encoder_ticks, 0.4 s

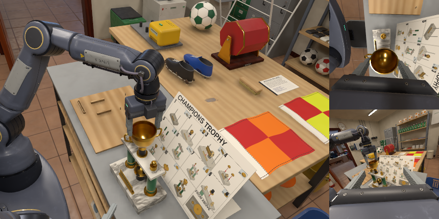R joints 19 -18 -45 120 58 92 64, 284 -345 357, 75 66 -7, 65 -75 -12, 110. L joints -31 39 19 67 154 -91 137, 445 -53 296, 0 1 -100, 100 -6 0, 83. Torso joints 539. Base. Camera 155 -562 876, 44 62 -65, 86 -50 10
2260,1840,1532,3409,2710,3095,2775,110,1699,2497,2268,2806,3804,1007,3608,83,539,0,0,2048

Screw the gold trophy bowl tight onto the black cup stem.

2260,1840,1532,3409,2709,3095,2775,110,1764,2517,2399,2809,3727,980,3018,73,539,0,0,2048
